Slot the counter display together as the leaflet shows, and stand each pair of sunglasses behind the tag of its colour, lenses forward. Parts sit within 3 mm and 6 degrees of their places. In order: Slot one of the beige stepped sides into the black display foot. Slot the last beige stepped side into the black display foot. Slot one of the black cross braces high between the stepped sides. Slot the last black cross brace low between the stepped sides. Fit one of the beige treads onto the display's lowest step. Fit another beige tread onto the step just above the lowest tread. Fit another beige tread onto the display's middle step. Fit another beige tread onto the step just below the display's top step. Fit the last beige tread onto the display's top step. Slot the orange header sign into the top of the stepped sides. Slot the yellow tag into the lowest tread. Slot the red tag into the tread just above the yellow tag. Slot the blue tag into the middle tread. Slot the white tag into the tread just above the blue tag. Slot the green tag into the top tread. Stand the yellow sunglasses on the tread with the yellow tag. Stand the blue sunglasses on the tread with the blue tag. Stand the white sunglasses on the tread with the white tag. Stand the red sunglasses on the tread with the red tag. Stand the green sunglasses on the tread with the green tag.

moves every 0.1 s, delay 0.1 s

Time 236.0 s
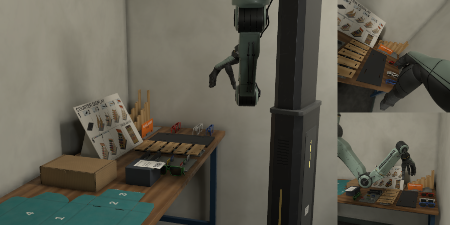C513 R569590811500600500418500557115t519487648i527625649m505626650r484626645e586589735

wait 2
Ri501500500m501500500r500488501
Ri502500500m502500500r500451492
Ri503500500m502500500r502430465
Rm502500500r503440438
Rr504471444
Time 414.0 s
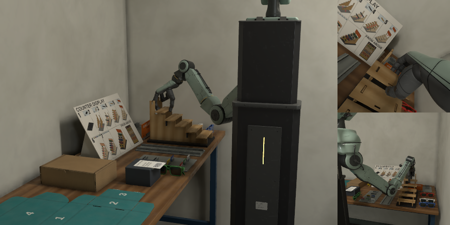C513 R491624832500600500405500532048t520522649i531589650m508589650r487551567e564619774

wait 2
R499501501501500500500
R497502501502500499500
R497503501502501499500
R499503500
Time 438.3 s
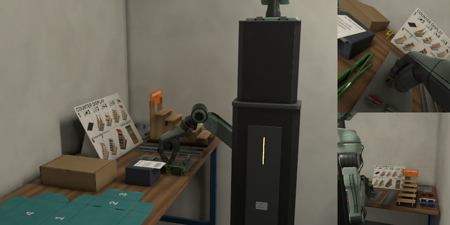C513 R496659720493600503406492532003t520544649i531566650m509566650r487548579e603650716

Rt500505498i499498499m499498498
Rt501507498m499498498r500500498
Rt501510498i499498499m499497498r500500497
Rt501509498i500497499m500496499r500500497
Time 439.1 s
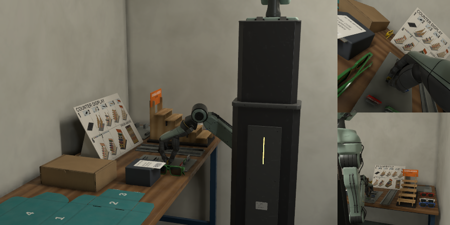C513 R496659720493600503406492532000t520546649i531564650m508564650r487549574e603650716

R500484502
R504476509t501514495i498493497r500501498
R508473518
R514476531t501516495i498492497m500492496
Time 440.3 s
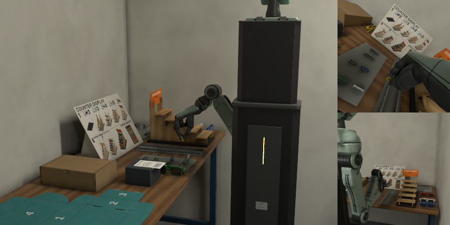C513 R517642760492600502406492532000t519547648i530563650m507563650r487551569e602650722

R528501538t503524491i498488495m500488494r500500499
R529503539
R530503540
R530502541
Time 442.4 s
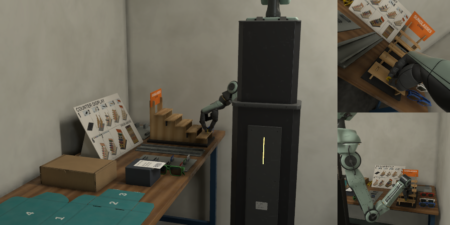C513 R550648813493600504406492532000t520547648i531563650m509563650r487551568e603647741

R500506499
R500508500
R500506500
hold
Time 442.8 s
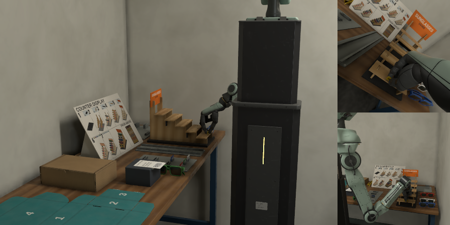C513 R550650812492600504406492532000t520547648i531563650m509563650r487551568e603647740

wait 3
R500501500t501512496i498494498m499494497
R500500500t500499500i500499500m500499500
Ri500501500m500501500
hold
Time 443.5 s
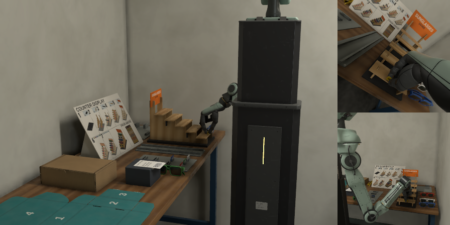C513 R550650812493600504406492532000t520545649i531564650m509564650r487551568e603648740

Rt500500499i500501500m500501500
Ri500501500m500501500
Rt500496500i500506500m500505500r500500501
Rt500492500i500509499m500510499r500498505
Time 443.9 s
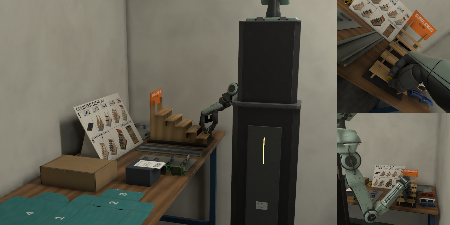C513 R550650812493600504406492532003t520544648i531566650m509566650r487551568e603648740

Rt500494501i500507500m499507500r500499506
Rt500498500i500503500r500499507
R500498500r500499506
R499491498m500499500r500499505
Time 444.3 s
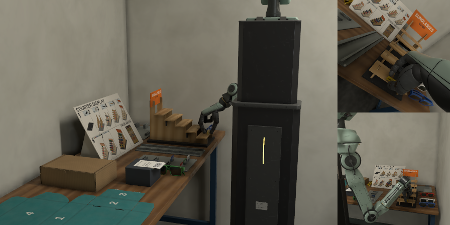C513 R550650812493600504406492532015t520539649i531573650m508573650r487549576e603647740

R497484493
R493483483
R488485472r500500501
R483486462
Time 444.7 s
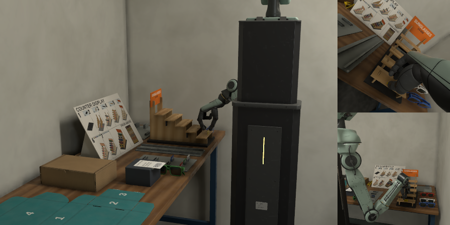C513 R547643805493600504406492532014t520539648i531573650m508573650r487549579e602648739

R479487457
R475493455499500500500
R472500456
R469506458
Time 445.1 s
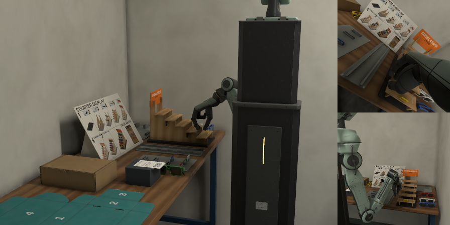C513 R536640786493600504406492532014t520539648i531573650m508573650r487549580e601649730

R468509460
R468512461
R468514461
R471514460
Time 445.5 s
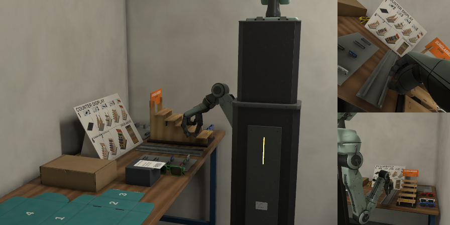C513 R522645768494600504406493532014t520539648i531573650m508573650r487549580e603650722

R475512459
R480510457
R483508456
R487506455
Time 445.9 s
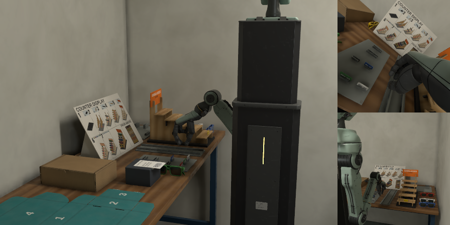C513 R513649749493600504406492532014t520539648i531573650m508573650r487549580e607650718

R492505453
R496503453
R498502454
R499501455
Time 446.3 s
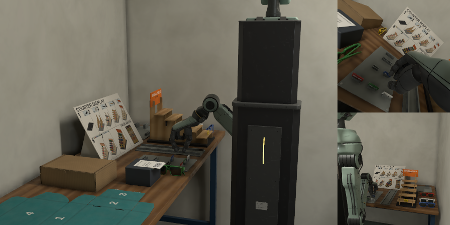C513 R510651731493600504406492532014t520539648i531573650m508573650r487549580e610650717

R500500454
R500501456
R500507468
R500511482
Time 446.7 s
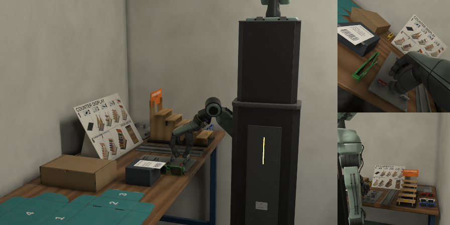C513 R510652710493600504406492532014t520539648i531573650m508573650r487549580e611650717

R500508493
hold
hold
hold
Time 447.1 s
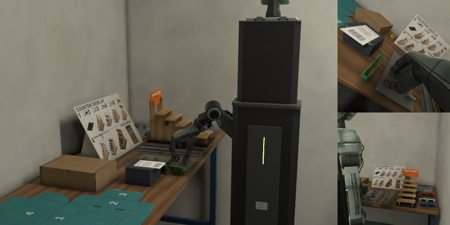C513 R510654708493600503406492532014t520539648i531573650m508573650r487549580e612650717

hold
R500505500
R500511500499500500500
R500512500
R500510500
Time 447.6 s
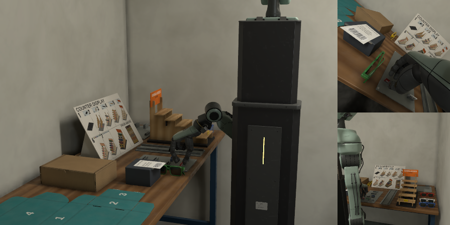C513 R510657708493600502406492532014t520539648i531573650m508573650r487549580e614650718

R500506500
hold
hold
Rt500501500i499499500m500498499
Rt500504500i499496500m500494499
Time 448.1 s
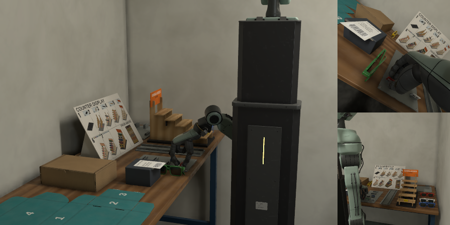C513 R510659708493600502406492532014t520539648i531573650m508572650r487549580e615650718

Rm500495500
Rt500504500i500496500m500496500
Rt500504500i500496500m500496500
Rt500504500i500496500m500495500
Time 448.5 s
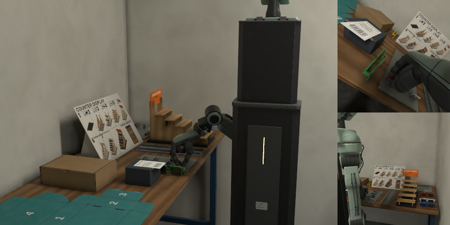C513 R510659708493600502406492532005t520543649i531568650m508566650r487549580e615650718

Rt500499500i500495500m500495500
Ri500495500m500499500
R500501500t501510497i499497499m500497498r500500499
Rt502520494i498494497m499493496r500500496
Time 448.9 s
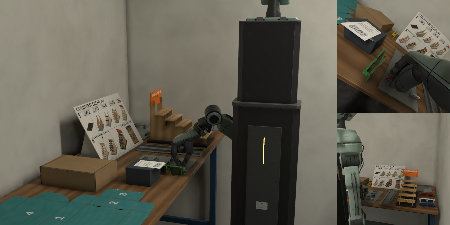C513 R510659708493600502406492532002t520543649i531563650m508564650r487549580e615650718

Rt503527490i498491495m499490494
Rm499489494r500500496
Ri498489495m499488494r500500497
Rt502523491r500500497
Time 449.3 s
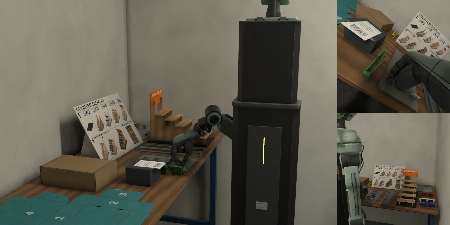C513 R510659708493600502406492532000t520547648i531564649m509564650r487549575e616650718

Rr500500497
R500499500r500501497
R500493502
R499487505m498487493r500501497
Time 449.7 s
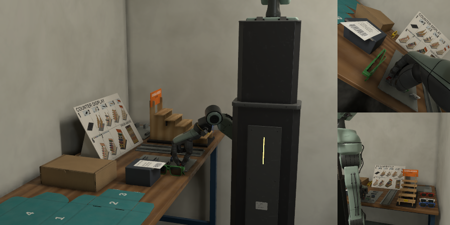C513 R510658708493600502406492532000t520547648i530564649m509564650r487550571e615650718

R498487512
R497490519
R497491526r500501498
R496490532
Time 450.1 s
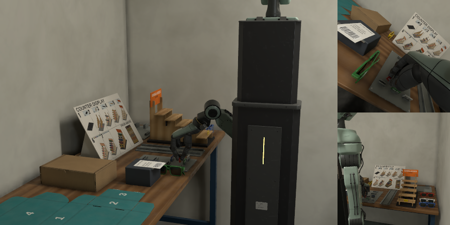C513 R509654715493600502406492532000t520547648i530564649m508563650r487550569e612650717

R495487539
R495485545
R497484549
R499484550
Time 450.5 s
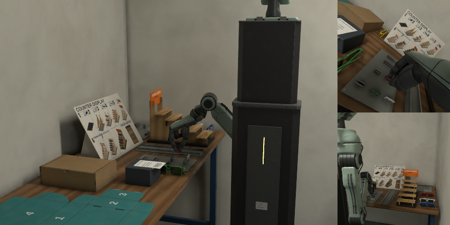C513 R507648733493600502406493532000t520547648i530564649m508563650r487551567e607650717

R503485551
R507486551
R512486550
R516487549
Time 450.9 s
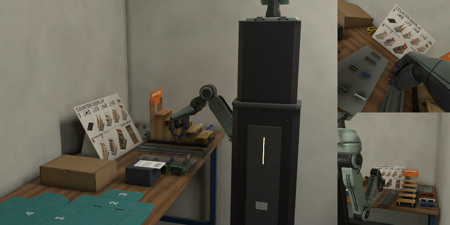C513 R510641758493600502406492532000t520547648i530564649m508563650r487551567e596649724

R519489548
R520491548
R521494548
R521496549
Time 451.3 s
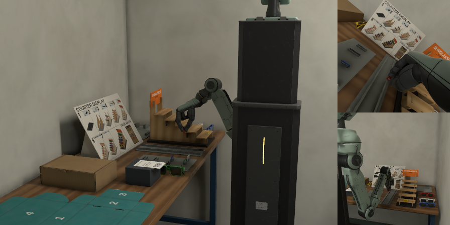C513 R519637780492600502406492532000t520547648i530564649m508563650r487551567e592647734

R522498548
R522500548
R522501548
R522501547
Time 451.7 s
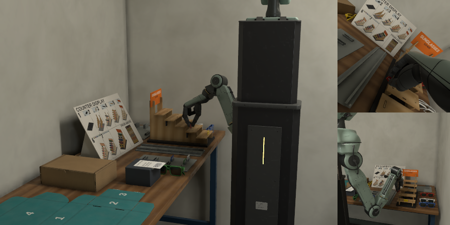C513 R529636802492600502406492532000t520547648i530564649m508563650r487551567e593645745

R520501541
R516502533
R510507521
R504512510
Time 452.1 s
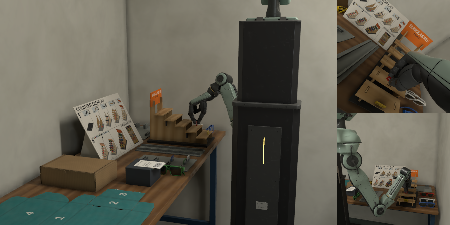C513 R536638816492600502406492532000t520547648i530564649m508563650r487551567e594642753

R501509503
R501503500501500500500
hold
hold
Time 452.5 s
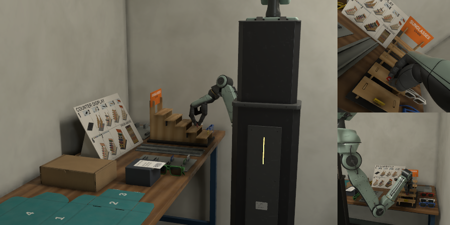C513 R536640817492600503406492532000t520547648i530564649m508563650r487551567e595643752

hold
R500501499502499500500
R501502498503498501500
R502503499
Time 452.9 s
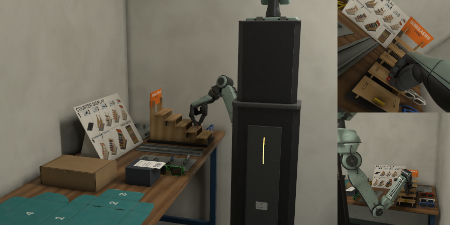C513 R536641817492600505405491530000t520547648i530564649m508563650r487551567e596644750

R501503500501500500500
R500506500
R500508500
R500508500i498490496m499487493r500501500
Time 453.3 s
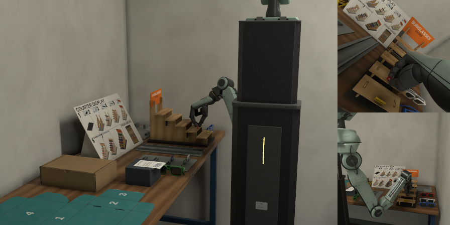C513 R537642817492599506405490530000t520547648i530564649m508563649r487551567e596644749

hold
hold
hold
hold
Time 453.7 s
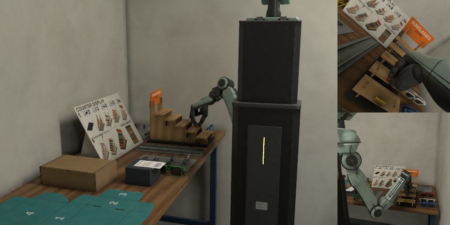C513 R537642817491599506405490530000t520547648i531564649m509563649r487552567e596644749

R500505500
R500502500
R500500500
R500498499
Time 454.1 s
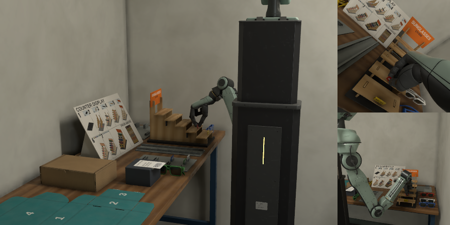C513 R537642817492600506405491530000t520547648i531564649m509563649r487552567e596644749

hold
R500498500
hold
hold
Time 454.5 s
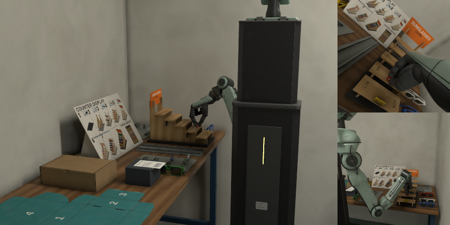C513 R537641817492600506405491530000t520547648i531564649m509563649r487552567e596644750

hold
R500499500499498500500
R500499501498497501500
R499500502
R499502501499500500500
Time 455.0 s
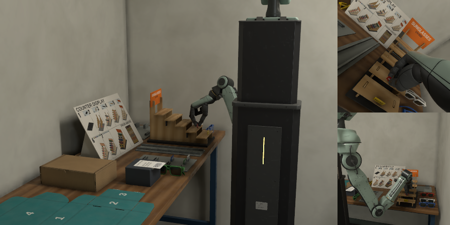C513 R536641817491600504404490528000t520547648i531564649m509563649r487552567e596643751

R500506499
R500508499
R500506500
hold
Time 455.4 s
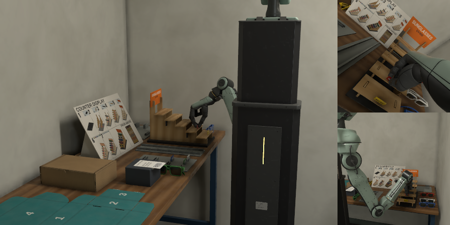C513 R536643817491600503405491528000t520547648i531564649m509563649r487552567e596644750

hold
hold
hold
R500501500t501511496i499495498m499493497
R500500500t500499500i500499500m500499500
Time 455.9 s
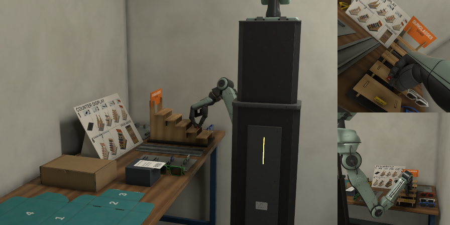C513 R536643817491600503405491528000t520547648i531564649m509563649r487552567e596644750

Ri500501500m500501500
hold
Rt500500499i500501500m500501500
Rt500499500i500501500m500501500
Rt500495500i500505500m500505500r500500501
Rt500493501i500507500m500509500r500498505
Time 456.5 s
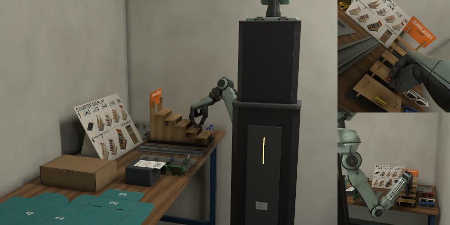C513 R536643817491600503405491528002t520545648i531566650m509565650r487552567e596644750

Rt500495500m500507500r500497508
R500498499t499499500r500497508
R498490495r500499506
R495481488r500500504
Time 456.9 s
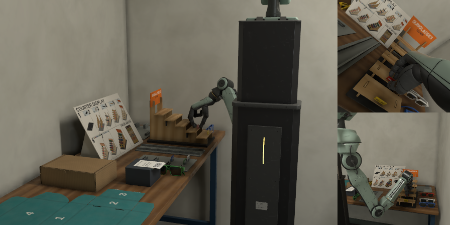C513 R536643817491600503405491528015t520539648i531572650m509573650r487549575e596644750

R490480475r500500503
R485484464500501499500
R481491459
R478498459499501500500
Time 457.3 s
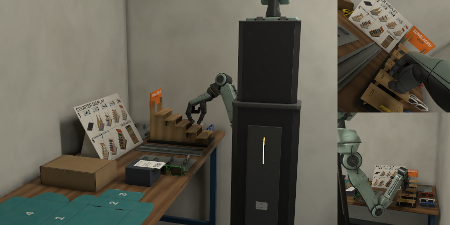C513 R532635807492600504405491529014t519540648i531573650m509573650r487548579e593644749

R477508463
R477515468499501500500
R483519478
R491519487
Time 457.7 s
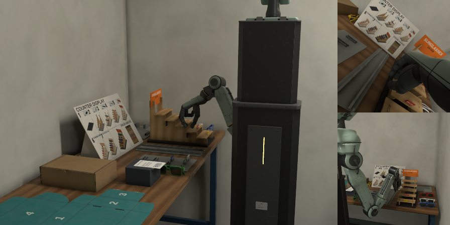C513 R521639789493600503405492531014t519540648i531573650m509573650r487548579e593647736

R497512495
hold
hold
hold
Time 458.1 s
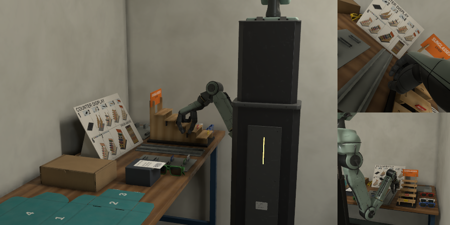C513 R520643787492600503405492531014t519540648i531573650m509573650r487548579e595648734

B499500500
B493500500
B482500500
B469500500
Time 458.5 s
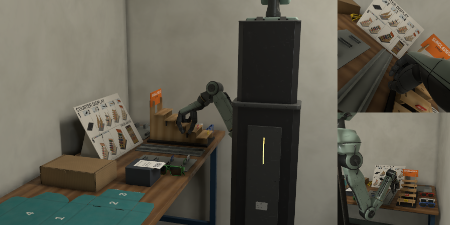C513 R519643785492600502405492531014t519540648i531573650m509573650r487548579e594648730

B459500500
B451500500
B447500500
B447500500
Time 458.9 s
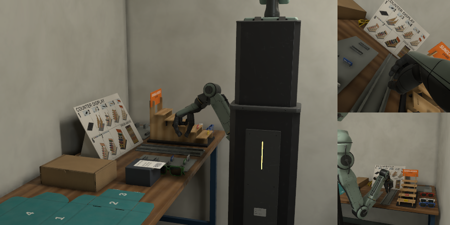C513 R514643770492600503405492531014t519540648i531573650m509573650r487548579e589648716

B451500500
B457500500
B466500500
B478500500
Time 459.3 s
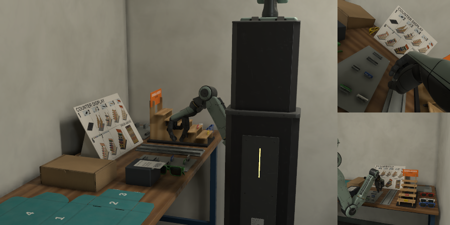C513 R507643747492600503405492531014t519540648i531573650m509573650r487548579e582648692

B490500500
hold
hold
hold
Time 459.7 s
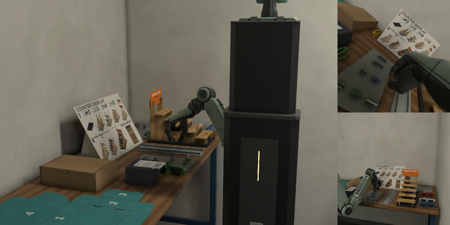C513 R506643743492600503405492531014t519540648i531573650m509573650r487548579e581648690

hold
R495496488
R491496478500501500500
R488510477
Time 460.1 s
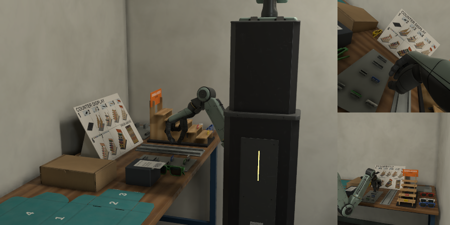C513 R504642740492600503405492531014t519540648i531573650m509573650r487548579e581648688

R487525482500501500500
R492528490
R498524497
R500514500
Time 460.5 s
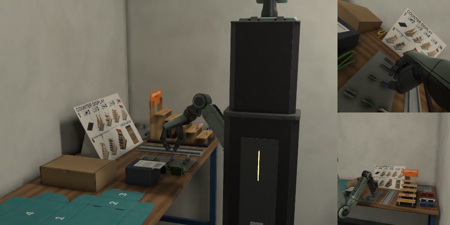C513 R500652733493600503406492532014t519540648i531573650m509573650r487548579e586650681

hold
hold
hold
hold
R501505500
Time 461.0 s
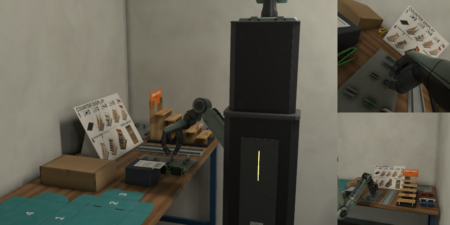C513 R500654733492600503406492532014t519540648i531573650m509573650r487548579e587650681

R501511501
R500512501
R500511500
hold
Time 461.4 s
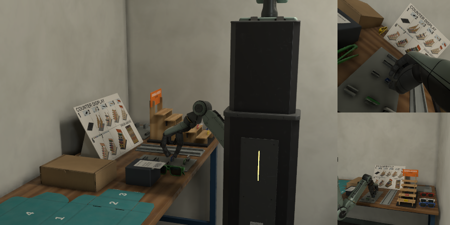C513 R500658734492600503406492532014t519540648i531573650m509573650r487548579e589650679

R500502500
hold
Rt500503500i500497500m500497500
Rt500504500i500496500m500495500
Rt500504500i500496500
